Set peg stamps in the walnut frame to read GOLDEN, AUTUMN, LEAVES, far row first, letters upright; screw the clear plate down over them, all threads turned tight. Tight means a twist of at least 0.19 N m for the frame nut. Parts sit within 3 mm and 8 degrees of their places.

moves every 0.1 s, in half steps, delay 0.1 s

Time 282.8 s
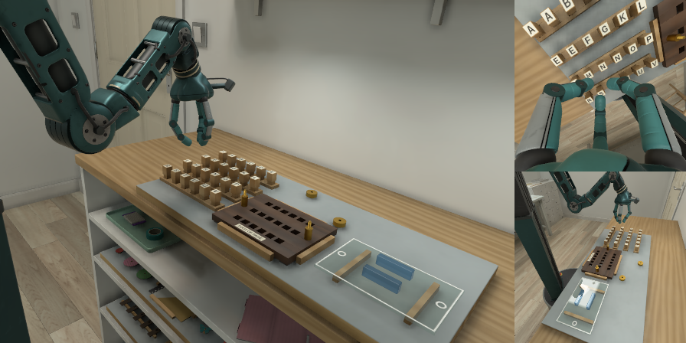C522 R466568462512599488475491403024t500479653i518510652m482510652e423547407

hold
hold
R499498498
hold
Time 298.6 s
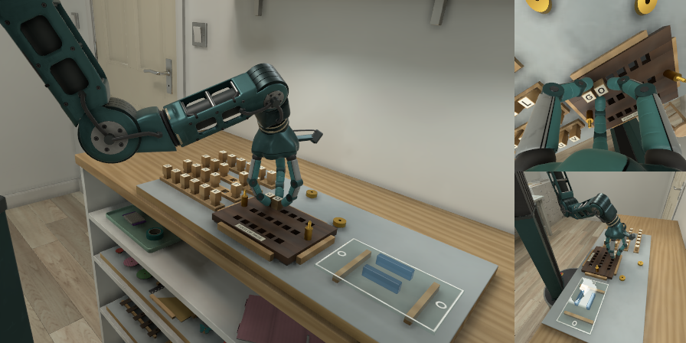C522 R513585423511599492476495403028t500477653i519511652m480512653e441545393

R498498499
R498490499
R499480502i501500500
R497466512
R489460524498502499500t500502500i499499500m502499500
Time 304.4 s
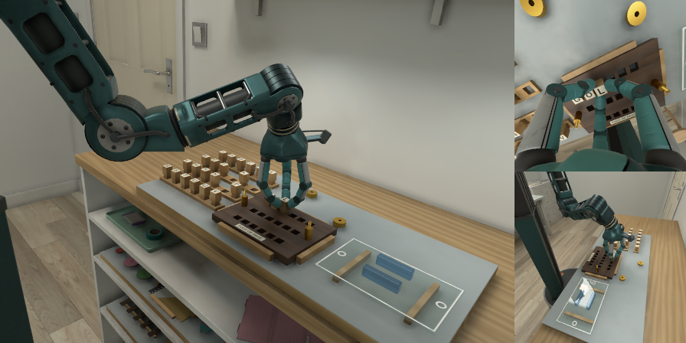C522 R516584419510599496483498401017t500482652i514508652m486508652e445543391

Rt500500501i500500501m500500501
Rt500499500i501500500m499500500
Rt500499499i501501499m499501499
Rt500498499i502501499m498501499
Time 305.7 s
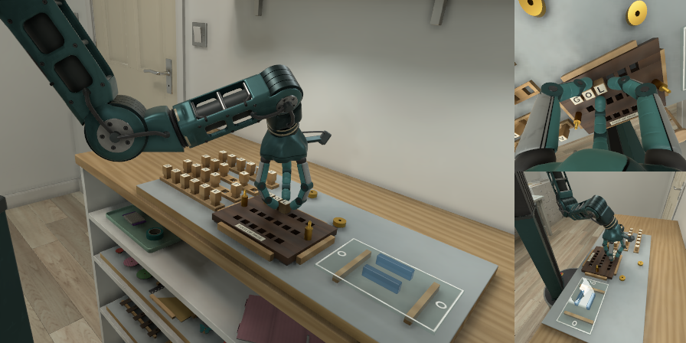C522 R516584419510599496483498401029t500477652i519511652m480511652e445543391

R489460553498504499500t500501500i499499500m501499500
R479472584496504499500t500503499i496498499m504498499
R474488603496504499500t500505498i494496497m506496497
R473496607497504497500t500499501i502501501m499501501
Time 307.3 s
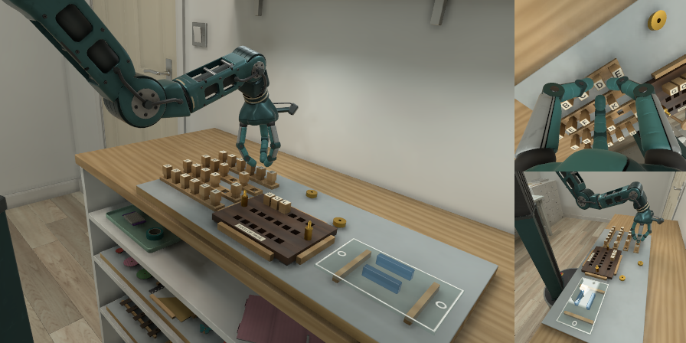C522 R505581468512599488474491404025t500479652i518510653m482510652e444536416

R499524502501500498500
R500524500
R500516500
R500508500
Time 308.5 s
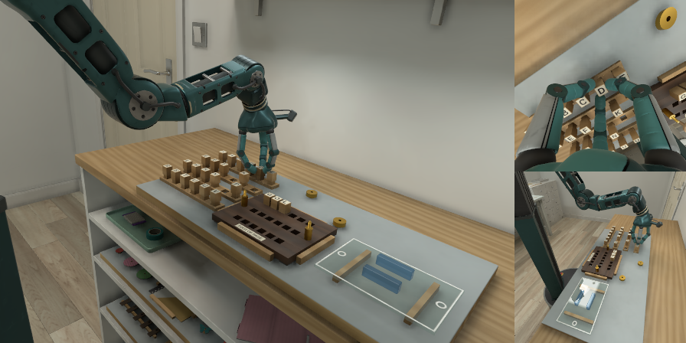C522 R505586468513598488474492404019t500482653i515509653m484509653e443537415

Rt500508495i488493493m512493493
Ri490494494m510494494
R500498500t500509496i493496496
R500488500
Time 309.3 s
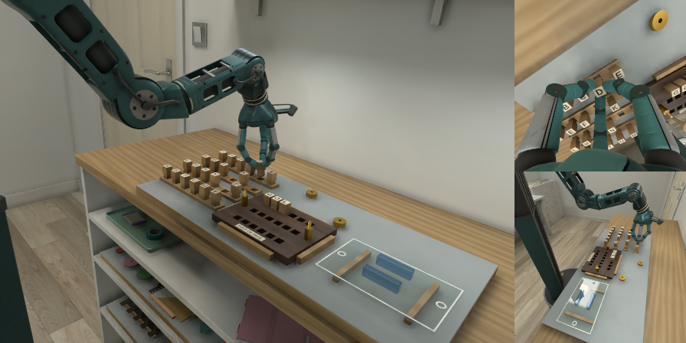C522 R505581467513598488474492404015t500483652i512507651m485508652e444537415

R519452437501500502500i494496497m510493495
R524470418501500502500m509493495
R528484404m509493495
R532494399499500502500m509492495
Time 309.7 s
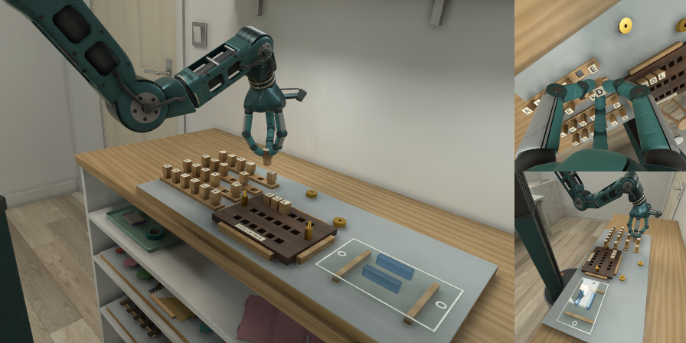C522 R508570455512599489474493404015t500483652i512507651m485509652e446537410

R530500398501500502500i494496497m509492495
R530500398i494496497m509492495
R530502400499500502500i494496497m509492495
R530510407499500502500i494496497m509492495
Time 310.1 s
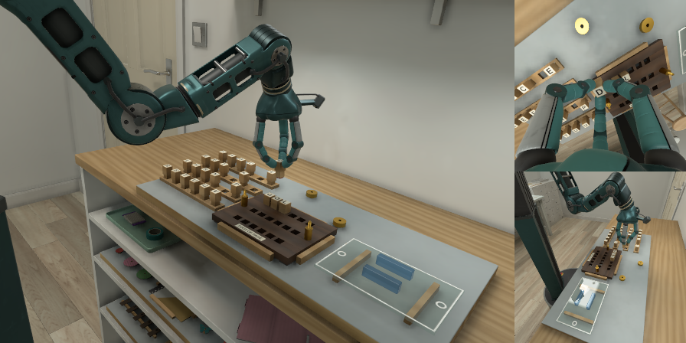C522 R515569434511599490474494404015t500483652i512507651m485509652e448540400

R525520416i494496497m509492495
R516534444499500502500i494496497m509491495
R508544473i495496497m509491495
R502542492i495496497m509491494
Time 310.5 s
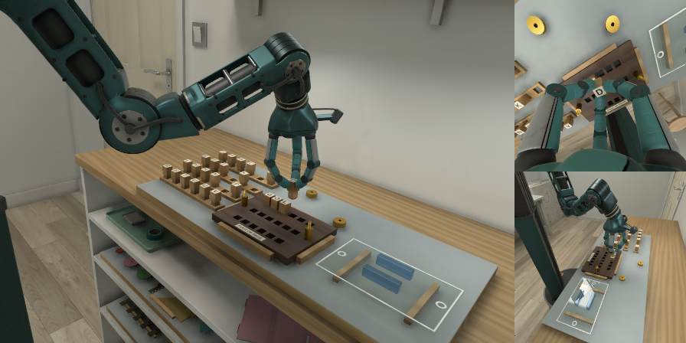C522 R520574417510599491474494404016t500483652i512507651m485509652e450540392

R501532498i495496497m509491494
R500518500m509491495
Rt500509496m509491495
Ri495496498m509491495
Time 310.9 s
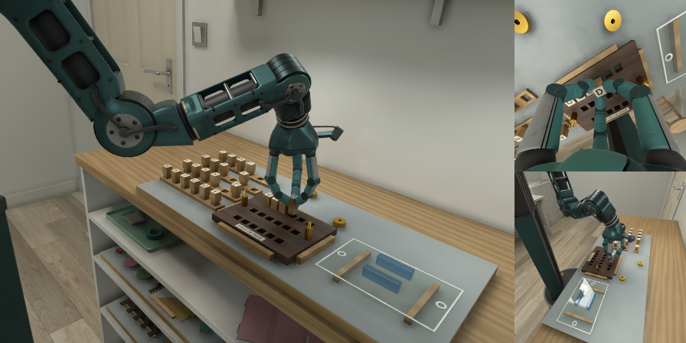C522 R520581416510599490474493404015t500483652i512507651m485508652e448541391

Ri495496498m509491495
Ri495496498m509491494
Ri495496497m509490494
R500500500505498504500i495496497m509490494
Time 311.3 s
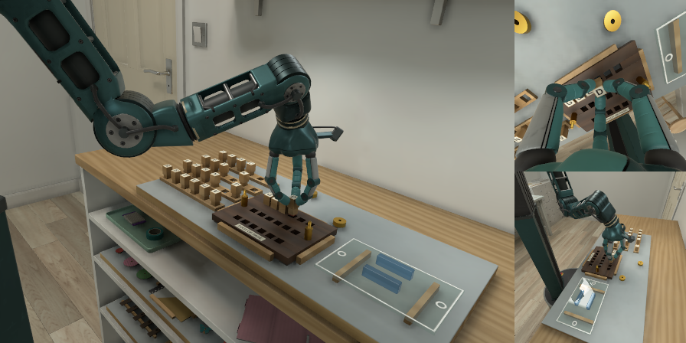C522 R520581415510599490474493404016t500483652i512507652m485509652e448541391

R503500497510494507500i496496497m509490494
R506502495510492509500m509490494
R503506497i496497498m509490495
R500510500i496497498m509490494
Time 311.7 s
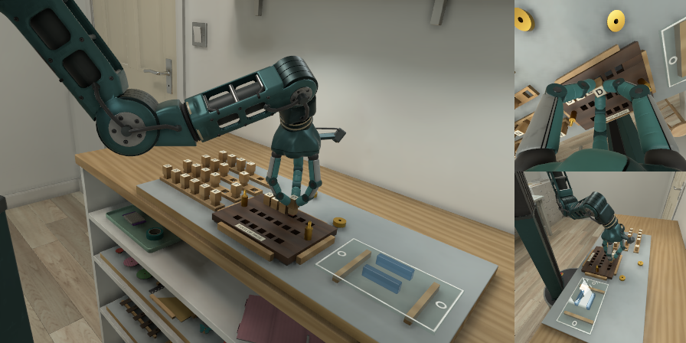C522 R521581415506600496478497402016t500483652i512507651m485508652e451540390

R498516501i496497498m508490494
R500518500t499510495i496497498m509490494
R500516500i496497498m508490494
R500510500t500505498i498498499m504495498
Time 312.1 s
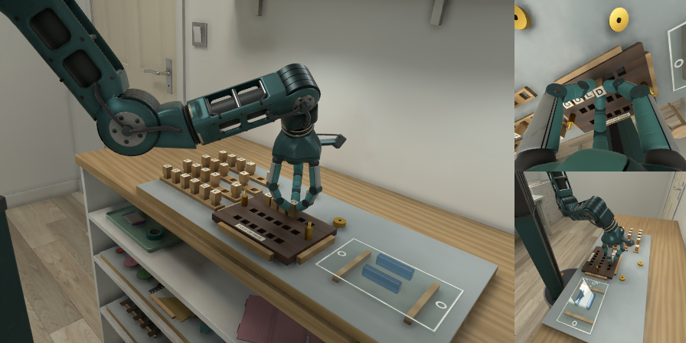C522 R521584415505600496479497402016t500483652i512507651m485508652e450540390

R500504500t500499500i499500500m501500500
Ri501501500m499500500
Rt500498500i502501500m499501500
Rt500498500i502501500m498501500
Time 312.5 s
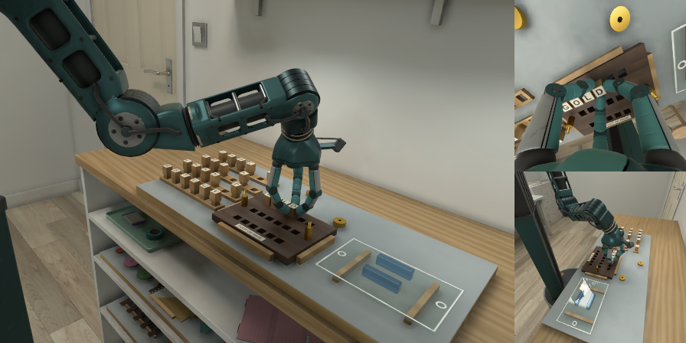C522 R521585415505600496479497402018t500481652i513507652m484509652e450540390

Rt500497500i503502500
Rt500497500m498501500
Rt500498500i504503500m498501500
Ri504502501m498501500
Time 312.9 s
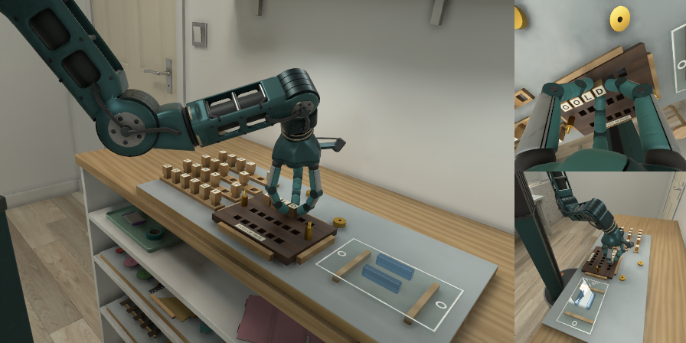C522 R521585415505600496479497402024t500478652i516509652m482510652e450540390

hold
R500494500i502501501m499501500
R500482500
R499468510
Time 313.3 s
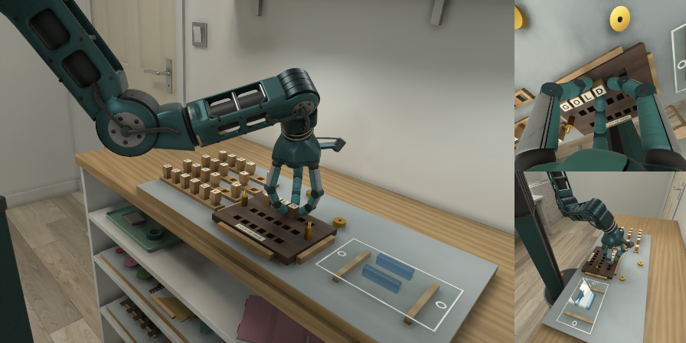C522 R521585415505600496479497402028t500477652i519511652m481511652e450540390

R495460524499500498500
R490462549497502497500t500501500i498499499m502499499
R482474576497502497500t500504499i494496498m506497498
R479484598497502497500t500501500i498499500m501499500
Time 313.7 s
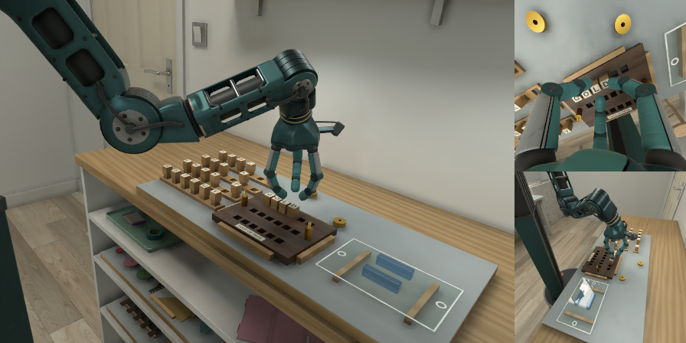C522 R520578420506600495478497403028t500477652i519511653m480511652e451539392

R478494604495502496500t500503499i495497498m504498499
R478500604495502496500t500500501i502501501m499501501
R478502604497502495500
R479506598497502495500t500499501
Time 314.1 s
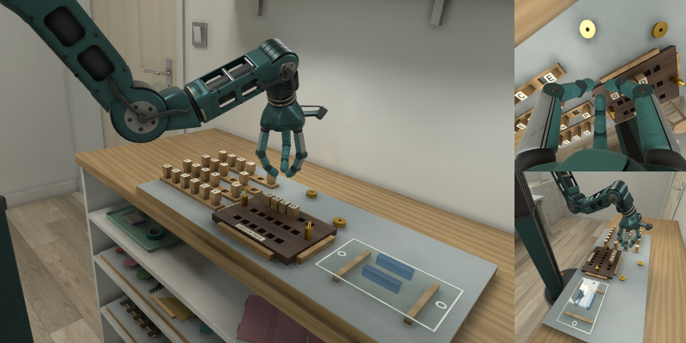C522 R515576441509599491476494403020t500480652i515509651m484509651e449538403

R480514588497502495500
R485522564497502495500
R492526533497502497500
R497520512
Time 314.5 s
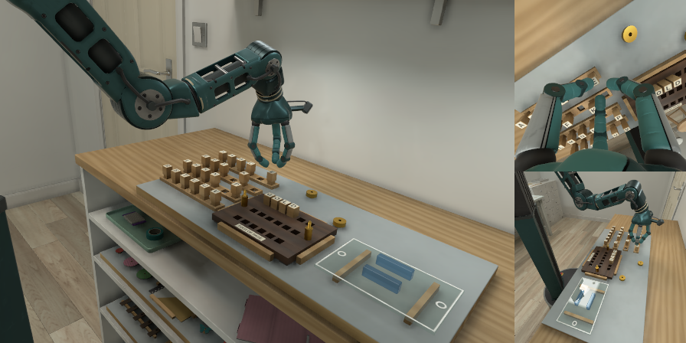C522 R511579460512599489475492404024t500479653i517510652m483510652e448536412

R499508502
hold
hold
hold
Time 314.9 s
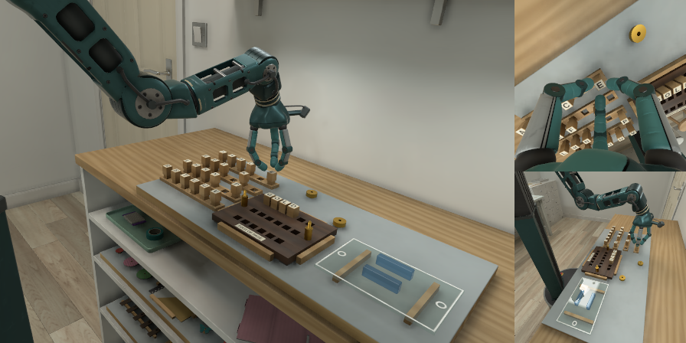C522 R511581461512599488474491404024t500479653i517510652m483510652e447536413

R500512500
R500524500501500498500
R500524500
R498518501
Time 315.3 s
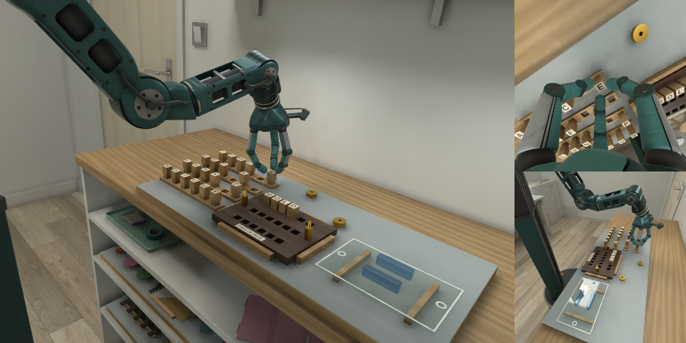C522 R511584461513598488474492404024t500479653i517510652m483510652e447536413

hold
hold
hold
Rt500505500i496498500m504498500
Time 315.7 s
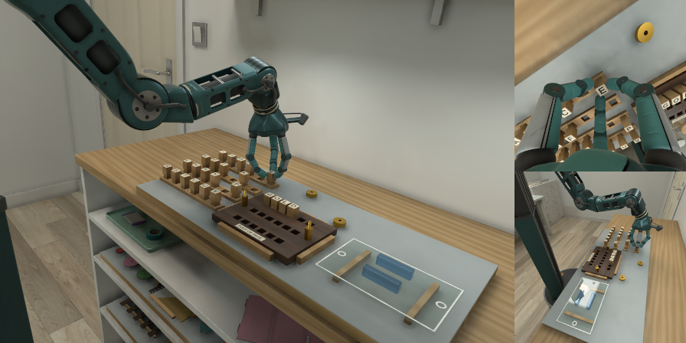C522 R511586461513598488474492404024t500479653i517510652m483510652e446537412

hold
Rt500506500i496497500m504498500
Rt500502499i497499499m502499499
Rt500505497i493496496m506496496
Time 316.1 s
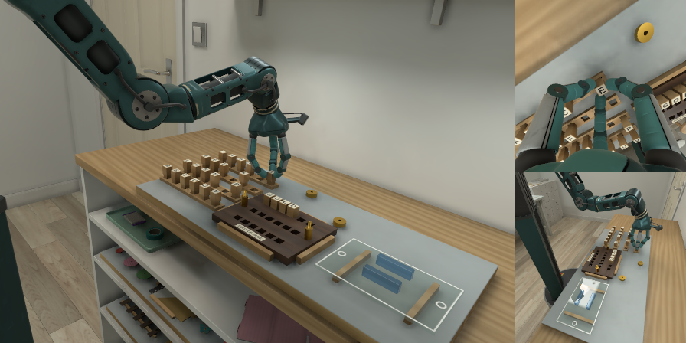C522 R511586461513598488474492404020t500482653i516509653m484509653e446537412

Rt500508495i489494494m511494494
R500494500t500509495i489494494m511494494
R500484500
R501466496
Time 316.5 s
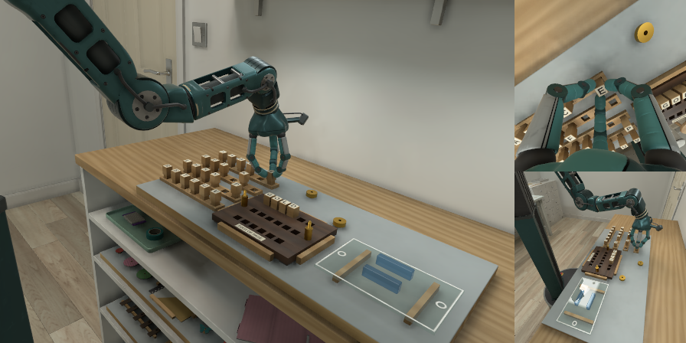C522 R511586461513598488474492404017t500483652i514508652m485509652e446537412

R502446492t500506498i494497497m507496497
R507440477501500502500
R514446454
R519460430t500507497i492496496m508495496
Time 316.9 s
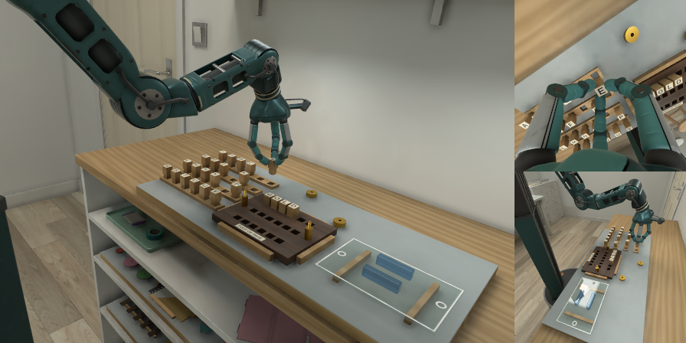C522 R512576459513599489474492404018t500483652i514508652m485509652e448536412

R523476415t500508496i491495495m509494495
R524488405501500502500t500509496i490495495m510494495
R525496401t500507497i492496497m509494496
R528500400t500506497i494497497m507495496
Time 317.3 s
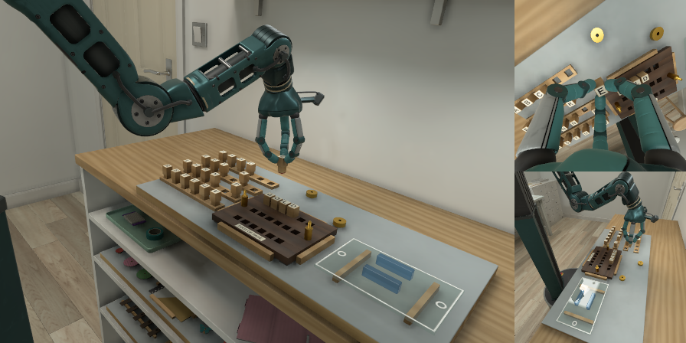C522 R516570442512599490474493404017t500483652i514508652m485509652e450537404

R527502402499500502500
R524506405
R522514413501502502500m507495497
R517528434
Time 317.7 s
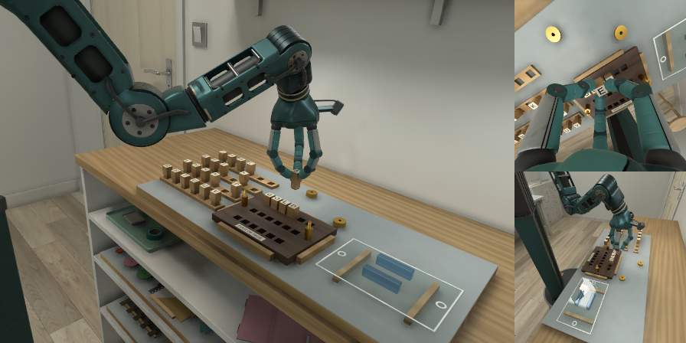C522 R522570421511599490474493404018t500483652i514508652m485509652e452538395

R511540464499500502500
R504544487
R501536498
R499524502
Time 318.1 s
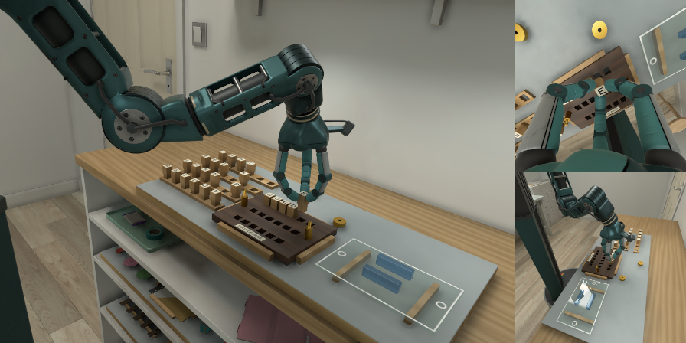C522 R524578412509599491474494404018t500483652i514508652m485509652e452539390

hold
R498502499
hold
hold
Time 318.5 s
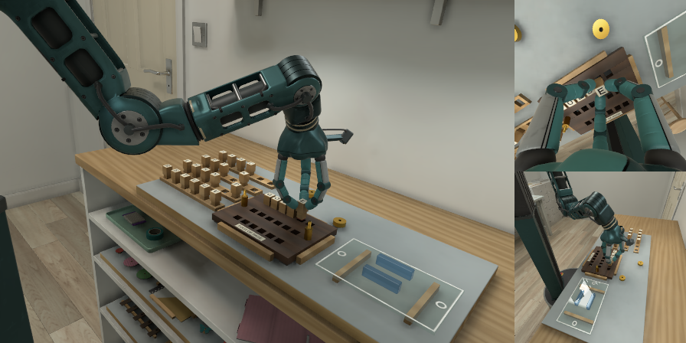C522 R524581412509599491474493404018t500483652i514508652m485509652e451539390

R502500501502496501500m507495496
R502502501502492501500
R502504501m507494496
R501508498m507494496
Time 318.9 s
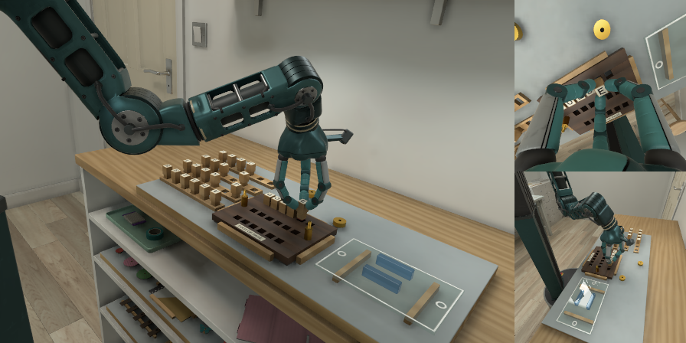C522 R524581412510599492477494403018t500483652i514508652m485509652e452539390

R500512500500498500500m507494496
R498518499m507494496
R500518500i494497498m507494497
R500514500t500505498i496498498m505496497
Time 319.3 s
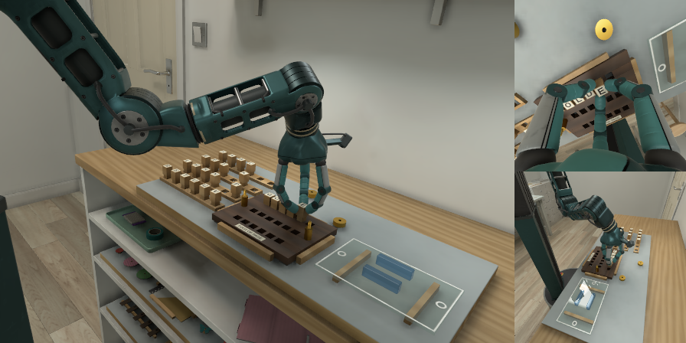C522 R524583412509599492478494403018t500483652i514508652m485509652e451539390

R500506500t500502499i498499499m502499499
Rt500499500i500500499m499500500
R500500500t500499500i501501500
Rt500498500i502501500m499501500
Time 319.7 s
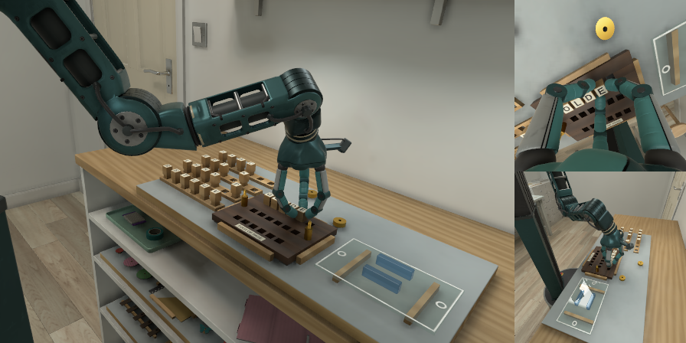C522 R524585412509599492478494403019t500482652i515509652m484509652e451540389

Rt500498500i502501500m498501500
Rt500497500i503502500m497502500
Rt500497500
hold
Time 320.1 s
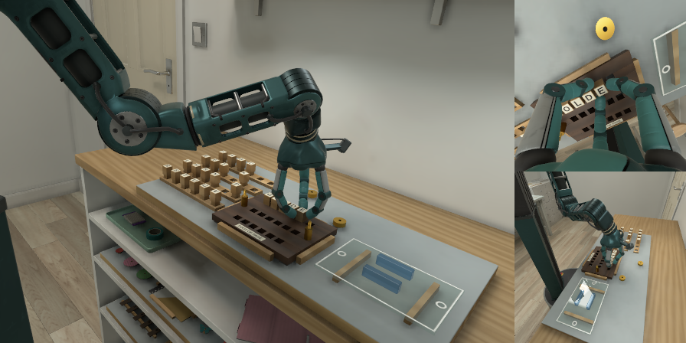C522 R524585412509599492478494403024t500479652i517510652m482510652e451540389

Ri502501500
R500498500
R500486500
R498472501t500502500i499499501m502499500
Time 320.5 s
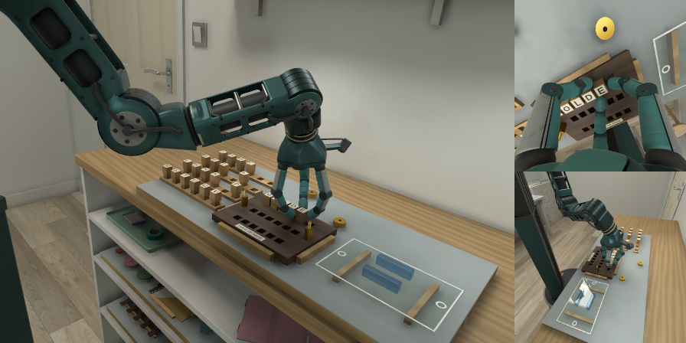C522 R524585412509599492478494403029t500477652i520511652m480511652e451540389

R484462512t500503499i498499499m503498499
R467460528500502500500t500506498i493496497m508496497
R444470548498502499500t500501500i499499500m501500500
R426482566498502499500t500502499i496498499m503498499
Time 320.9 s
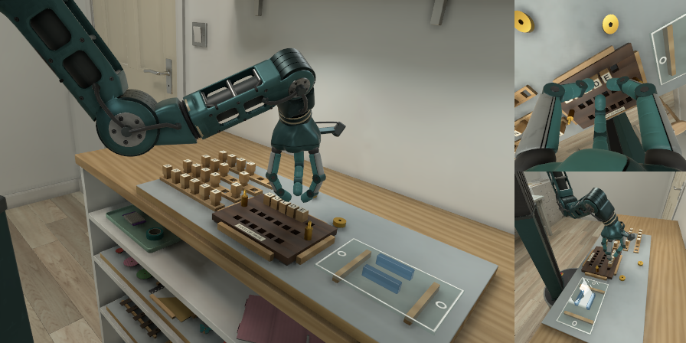C522 R520577416510599492477494403020t500481651i516509651m485509651e450540391

R416492573498502499500t500497501i502501502m497502502
R415498575498502499500t500498501
R416500573
R416500573498502499500
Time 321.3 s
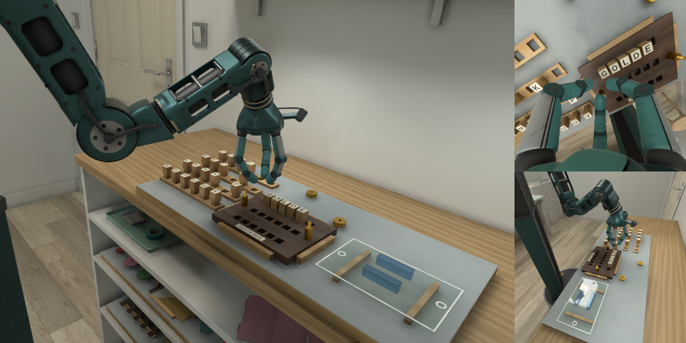C522 R502576431511599490476493403023t500479652i517510652m483510652e439545396

R416502571
R416504571501502498500
R424510567501502498500
R435518558498502499500
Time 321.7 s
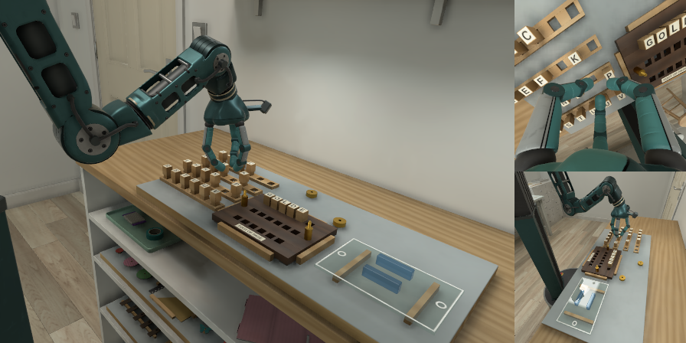C522 R484576446512599489475492404024t500479652i517510652m482510653e428548399

R458526536
R483526516500500500500
R496516505
hold
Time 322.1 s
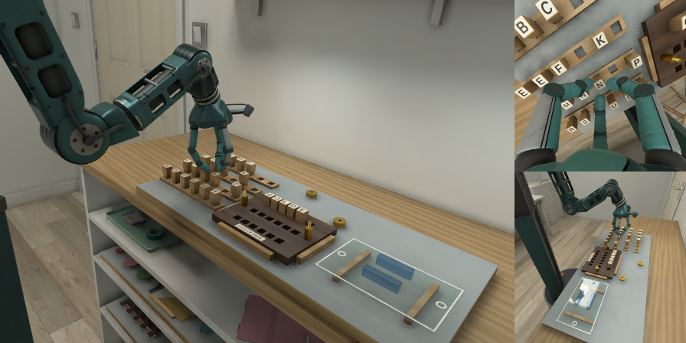C522 R477581453512598488474491404024t500479652i517510652m482510653e423549400

hold
hold
R499512498
R499522498
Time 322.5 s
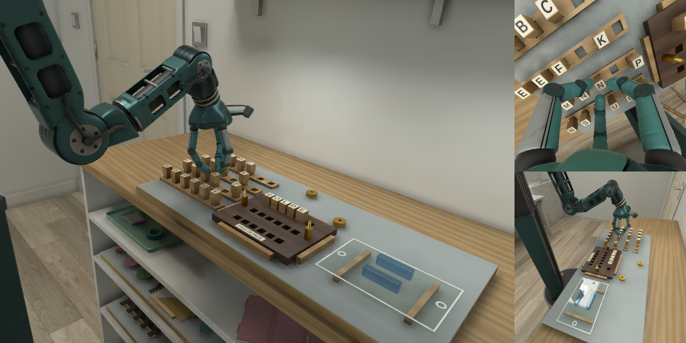C522 R477581453512599488474492404024t500479652i517510652m482510653e423549400

R499524498
R500516500
hold
hold
